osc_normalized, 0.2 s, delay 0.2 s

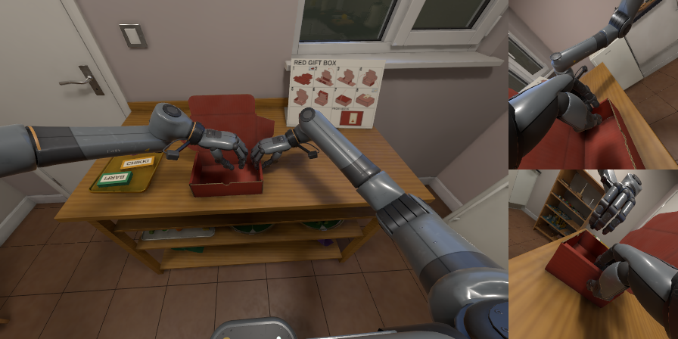R 611 -65 902, -2 37 -93, -4 93 37, 4, tips 18 40 121, 25 60 124, 6 61 123, -14 61 120. L 542 23 985, -2 -30 -95, -4 95 -30, 14, tips 17 -32 124, 25 -62 125, 6 -62 124, -14 -62 121. Base. Head -4 47. Camera 130 -6 1404, 68 -5 -73, -7 -100 0

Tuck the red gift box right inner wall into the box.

[0.000, 0.000, 0.000, 0.000, 0.000, 0.000, 0.99, 0.000, 0.000, 0.000, 0.000, 0.000, 0.000, 0.000, 0.000, 0.000, 0.000, 0.000, 0.000, 0.004, -0.144, -0.059, 0.027, -0.001, -0.033, 0.71, 0.000, 0.000, 0.000, 0.000, 0.000, 0.000, 0.000, 0.000, 0.000, 0.000, 0.000, 0.000, 0.000, 0.000, 0.000, 0.000, 0.000]
